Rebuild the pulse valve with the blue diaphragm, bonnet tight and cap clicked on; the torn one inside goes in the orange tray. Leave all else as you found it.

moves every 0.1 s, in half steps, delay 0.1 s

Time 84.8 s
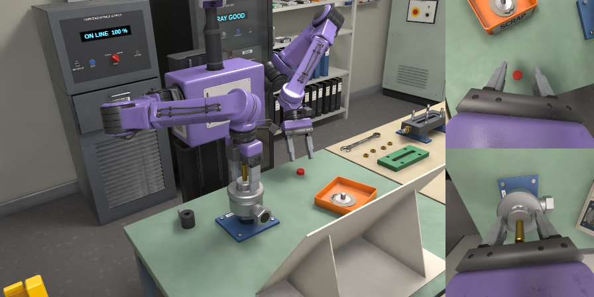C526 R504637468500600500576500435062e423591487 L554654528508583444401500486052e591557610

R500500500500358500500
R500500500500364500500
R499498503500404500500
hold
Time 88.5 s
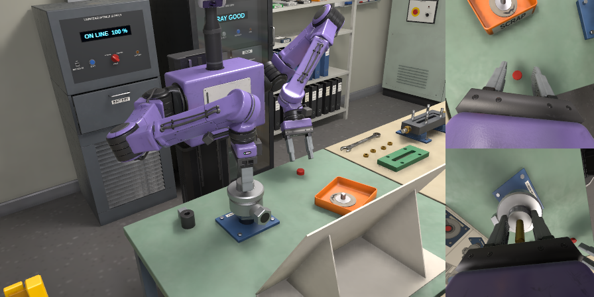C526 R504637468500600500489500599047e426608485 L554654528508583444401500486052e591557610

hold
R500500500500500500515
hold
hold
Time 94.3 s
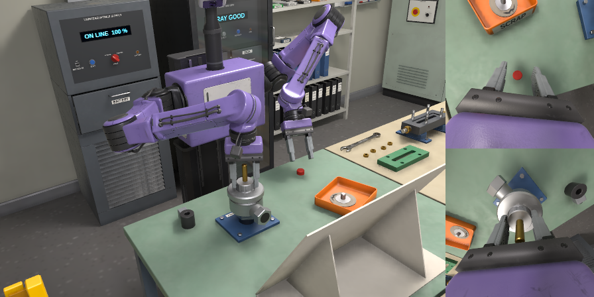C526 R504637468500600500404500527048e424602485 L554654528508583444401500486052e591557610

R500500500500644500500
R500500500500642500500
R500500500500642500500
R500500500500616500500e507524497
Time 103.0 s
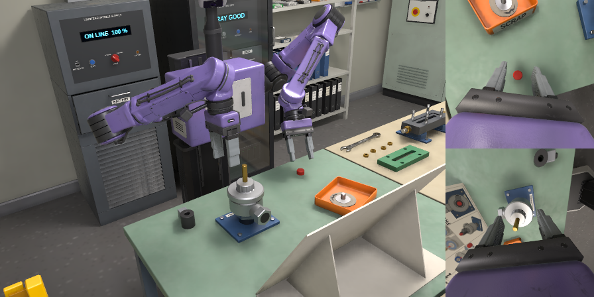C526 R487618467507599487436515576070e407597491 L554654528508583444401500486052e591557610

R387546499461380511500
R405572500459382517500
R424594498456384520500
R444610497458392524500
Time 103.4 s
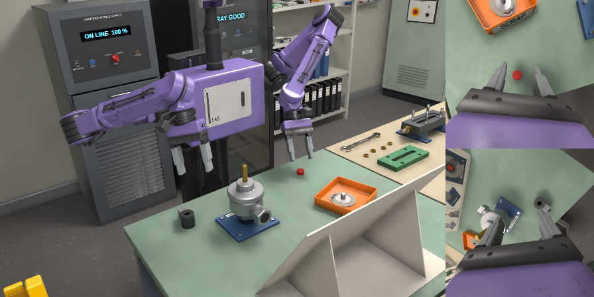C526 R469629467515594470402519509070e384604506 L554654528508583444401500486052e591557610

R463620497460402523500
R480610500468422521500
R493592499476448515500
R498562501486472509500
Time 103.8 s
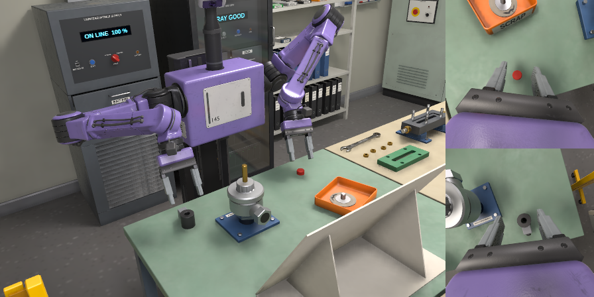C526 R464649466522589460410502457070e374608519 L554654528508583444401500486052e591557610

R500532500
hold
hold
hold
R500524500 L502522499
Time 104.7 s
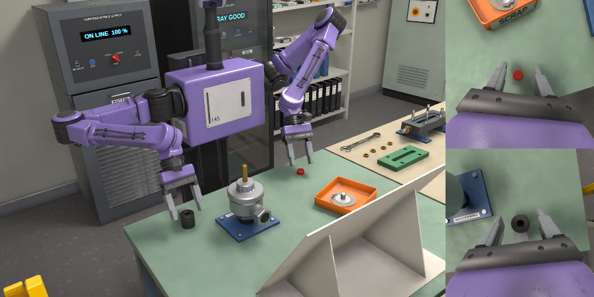C526 R463660466522588459412500453070e373609520 L554661528508583445401500486052e593560604

R501526502 L499524503
hold
hold
hold
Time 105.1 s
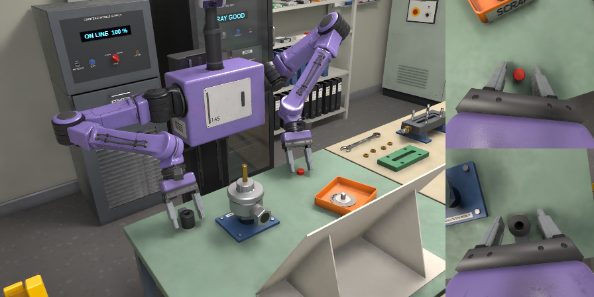C526 R464665466522588459412500452070e374609520 L554665528508582444401500486052e595563602

R498500501500500500460 L500500500500500500460
R500500500500500500460 L501500502500500500460
R500500500500500500460 L501500502500500500462
R500500500500500500461
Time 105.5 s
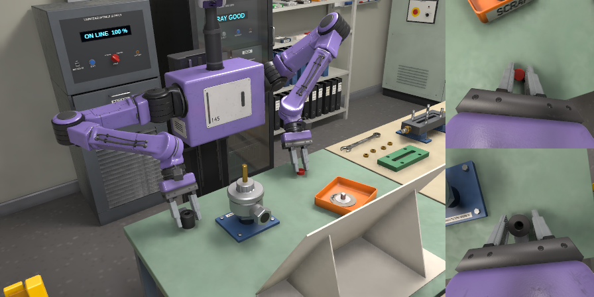C526 R463665466522588459412500453039e374609520 L554665528508582444401500486025e595563602

R500496500 L500496500
R500474500500496500500 L501472497
R502444499500490500500 L500440496500502500500
R505412502500478500500 L497404495500504500500
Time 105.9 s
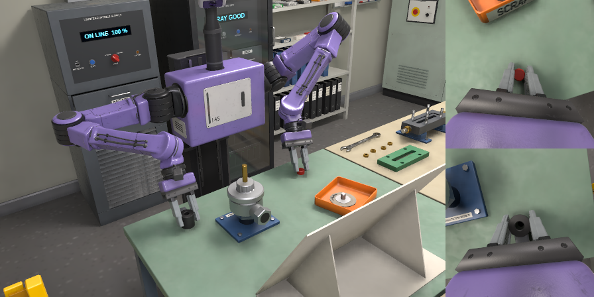C526 R463663466523588459413500451040e373609520 L554663528508582444401500486025e594560605

R509394505500466500500e496486506 L493382494500506500500e480460586
R512390503500458500500 L488370488500508500500e496484581
R517398503500456500500 L483370477500510500500e519512560
R523406503500454500500 L479374464501512502500e526524523
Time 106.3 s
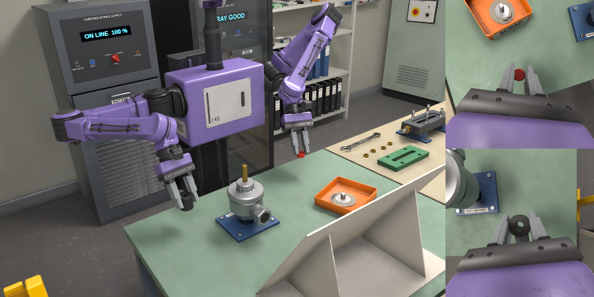C526 R465645467530588465424500435040e373607521 L553642527506582443401500490025e592556619

R527414501500454500500 L473380451501512502500e515514493
R529418502500454500500 L463392434501512502500
R532424503500456500500 L452408421500512500500
R538428502500456500500 L446430406500512500500
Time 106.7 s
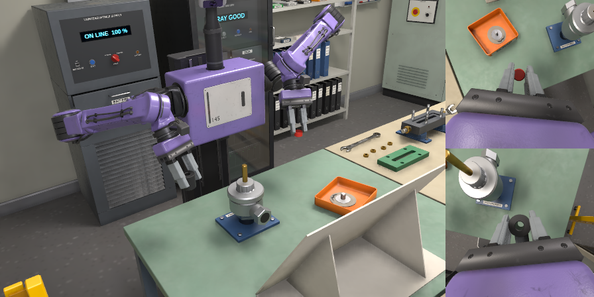C526 R470630467539589474445500416040e377606515 L548621517501583444400500497025e592556614

R545432501500456500500 L445452404500510500500
R554438502502456499500 L454474415498508501500
R561442503501456497500 L466488436
R570452503499456498500 L480496465
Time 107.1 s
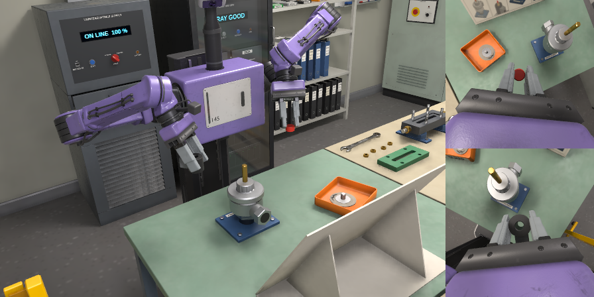C526 R478618467544589486470500405040e385603505 L538613502498583444400500503025e585554600

R577460504499456498500 L491498486
R587472502498456501500
R594482503500456500500
R596498502500458500500
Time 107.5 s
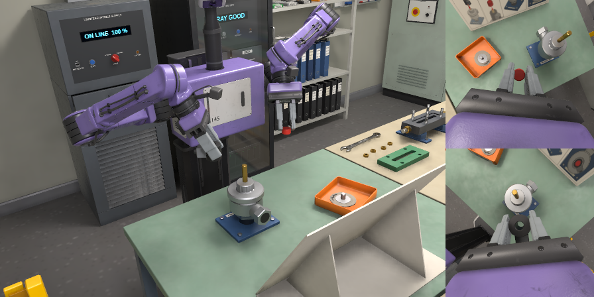C526 R492611468546589499497500400040e398599495 L536613499498582443400500503025e584554598

R590514500499464498500
R564528501499474498500
R536534501499484498500
R509526500
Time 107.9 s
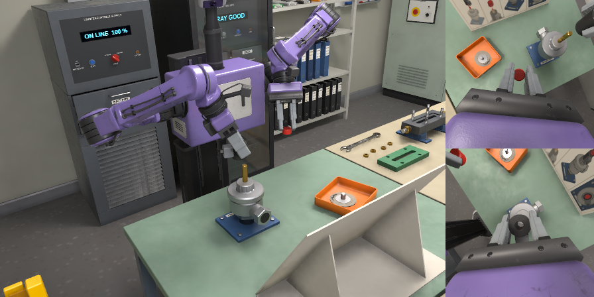C526 R506614468546589509518500402040e409599490 L537613498498582443400500503025e584554598

R500512500 L498500501
hold
hold
hold
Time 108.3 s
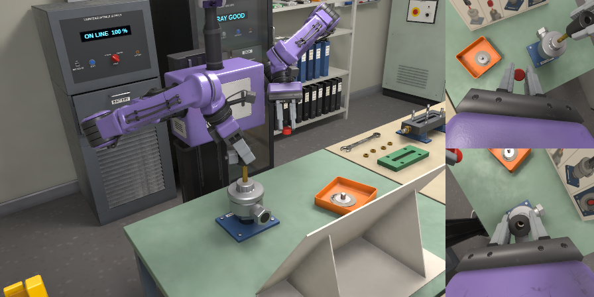C526 R507616468546588509520500402040e409599490 L536613498498582443400500503025e584554598

R501504502
R498508501
R498512501e499514498
R498512501e497514499
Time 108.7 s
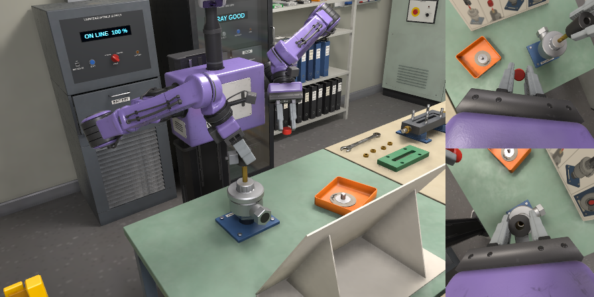C526 R507618468546588509520500402040e408600490 L537613498498582443400500503025e584554598

R501516502e502508499
R501516502e498506501 Le496502502
R500512500
hold
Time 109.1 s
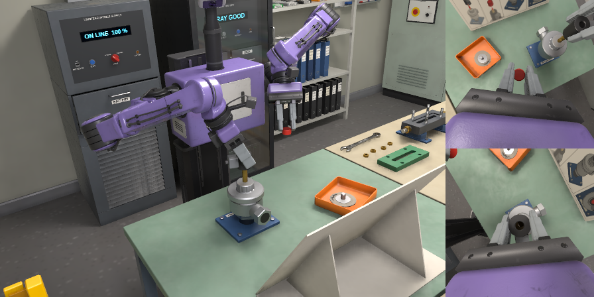C526 R507620468546588509520500402040e408602490 L537613498498583444400500503025e584554599

hold
hold
hold
R501512502
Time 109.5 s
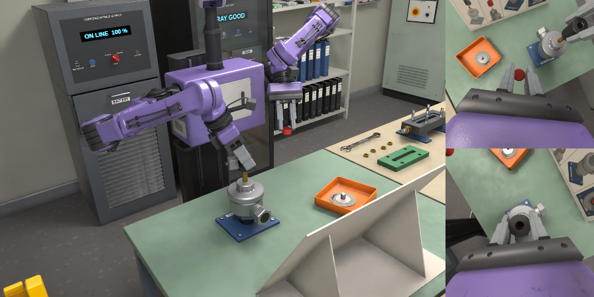C526 R507621468546588509520500402040e408602490 L537613498498582444400500503025e584554599

R498528501
R498542501
R498542501
R500536500
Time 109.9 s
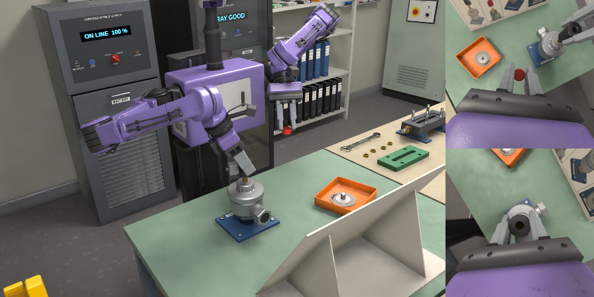C526 R507627468546588509520500402040e406604491 L537613498498582444400500503025e584554599

R500526500
R500518500
R498510501
R498504501
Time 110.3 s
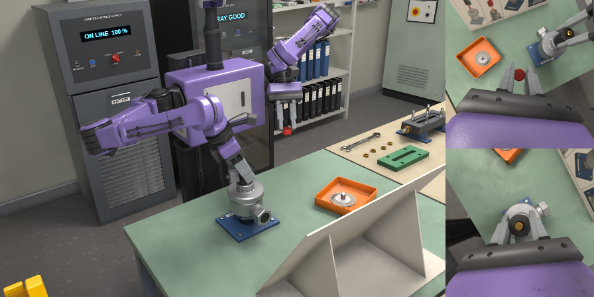C526 R507631468546588509520500402040e406606491 L537613498498582443400500503025e584554599

hold
hold
R500502500501500502530
hold
hold
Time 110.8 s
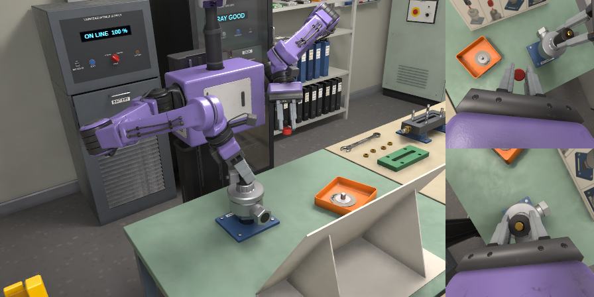C526 R507631468546589509520500402066e406606491 L537613499498582443400500503025e584554599

hold
R501484502 L492496493500502500500
R501458502 L477490478500504500500
R498434501 L455486455500506500500
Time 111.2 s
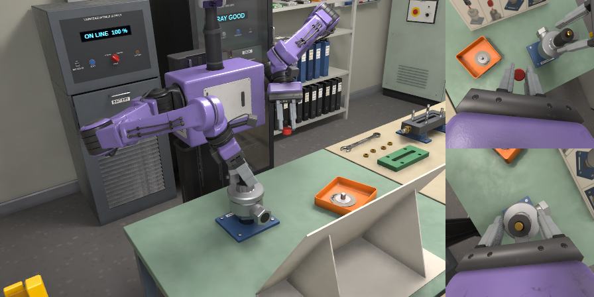C526 R507630468545589510520500402070e406605491 L536613498498583444400500504025e583554597

R493424499499502498500 L435488435500510500500
R472428493499506498500 L420494422500514500500
R439442486499516498500 L412498415498516501500
R406460477501524497500 L411502413498518501500
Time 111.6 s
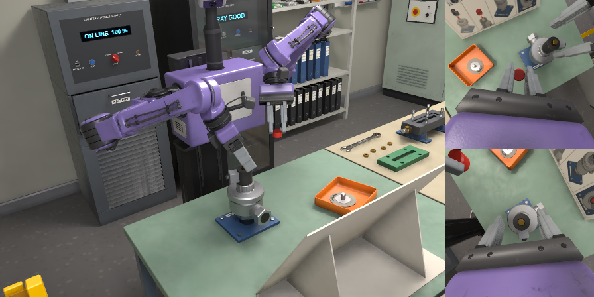C526 R504617468546588508518500402070e405600492 L525611486494583445401500510025e574555584

R384474474501532497500 L410504414498518501500
R375484472501534497500 L417508420498516501500
R375490472501536497500 L425514429498512501500
R377494473501534497500 L444522445498508501500
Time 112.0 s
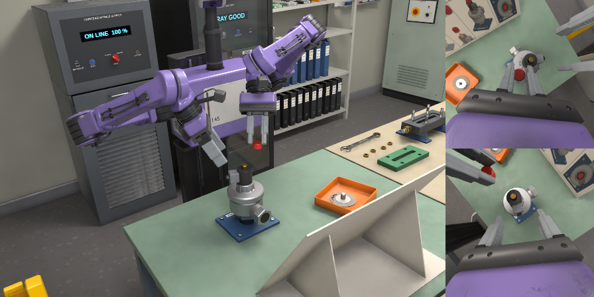C526 R484613463549587499499500400070e390602501 L510612471489583446402500520025e562562569

R383496475499532498500 L464528466498506501500
R398496479500526500500 L484526483e484512485
R420498484500518500500
R449500490501510502500
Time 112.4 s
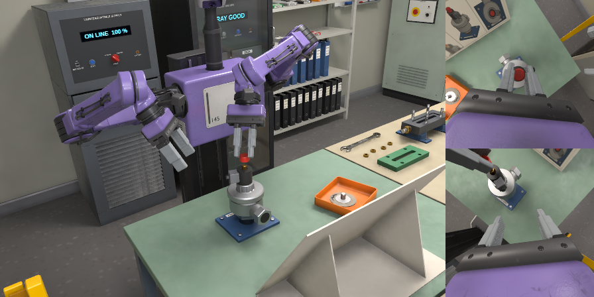C526 R464612458549586490480500402070e379604512 L503616465487583446403500523025e558565565

R475500494
R492500497
R500500500500500500500
hold
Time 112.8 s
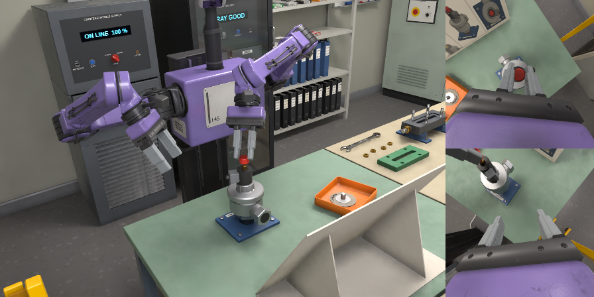C526 R459612457548587489477500403070e378604513 L503617465487583445403500523025e558565565

hold
hold
R500500500 L500504500
L500508500
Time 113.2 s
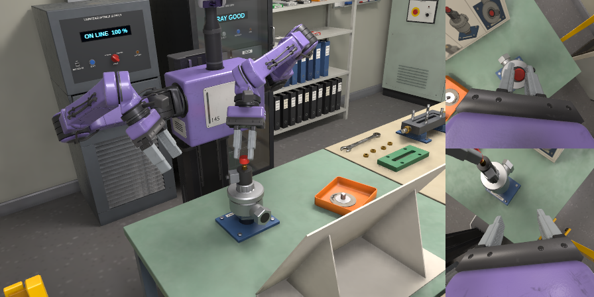C526 R459612458549587489477500403070e378604513 L503617465487583445403500523025e558565565

L500514500
L500518500
L501520502
L501522502
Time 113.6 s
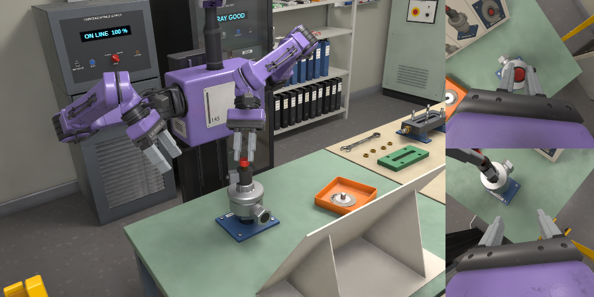C526 R459612457549587489477500403070e378604513 L503619465487583445403500523025e558566564

L501522502
L500522500
L501522502
L501518502
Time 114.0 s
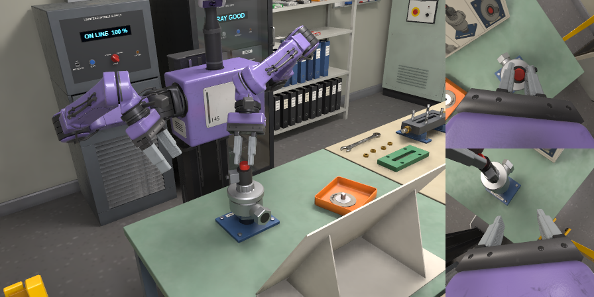C526 R459612458549587489477500403070e378604513 L503621465486582444403500523025e558566564

L501510502
L501502502504500498500
L501496502
L501492502
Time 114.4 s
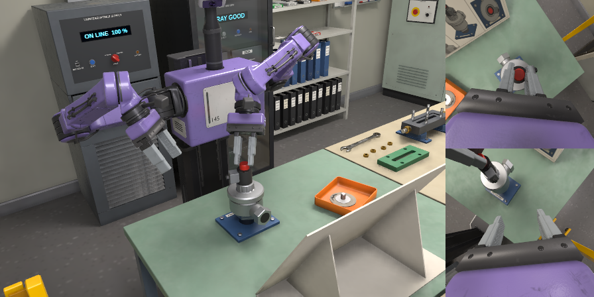C526 R459612457549587489477500403070e378605513 L503621465487582445403500523025e558566564

L501490502
hold
hold
L501490502498500501540
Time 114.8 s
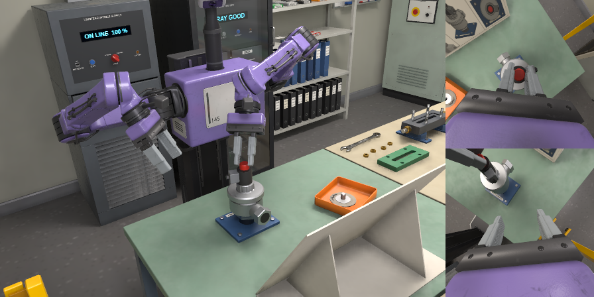C526 R459612457549587489477500403070e378605513 L503621465487583446403500523025e558566564

L501490502498500501540
L501492502500500500540
L501502502
L500500500
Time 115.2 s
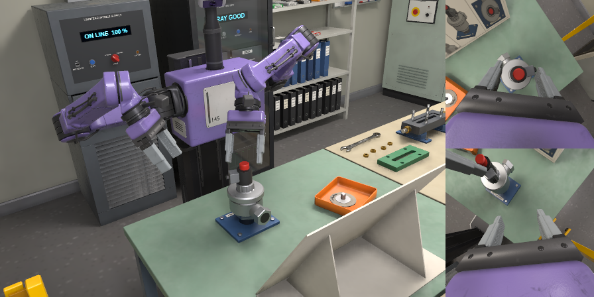C526 R459612458549587489477500403070e378604513 L503620465487583445403500524069e558566564

L501478502
L506452508500498500500
L520436533502496499500
L537436562504494498500
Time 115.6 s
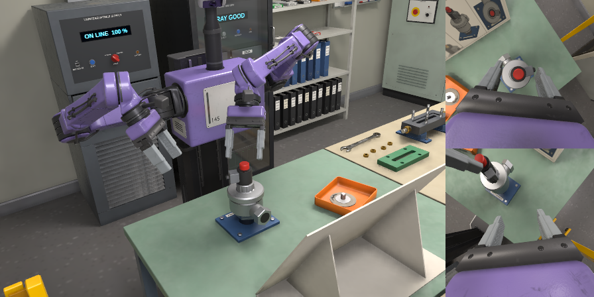C526 R459612457549587489477500403070e378604513 L504613467487583445403500523069e559564566

L554450588506492499500
L565466602508492498500e562452582
L567482606510492498500e561460584
L562492601510492498500e557468581
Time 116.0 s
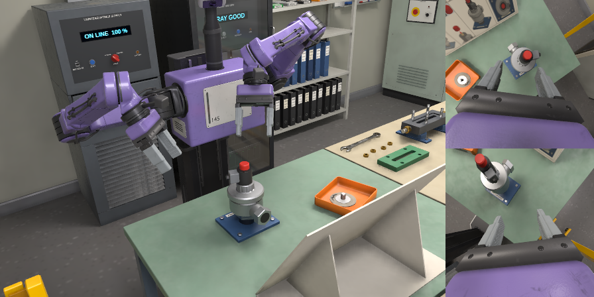C526 R459612458549587489477500403070e378605513 L515606483491585448402500518069e569555580

L549496583e549480568
L537500562506496499500
L521502536
hold
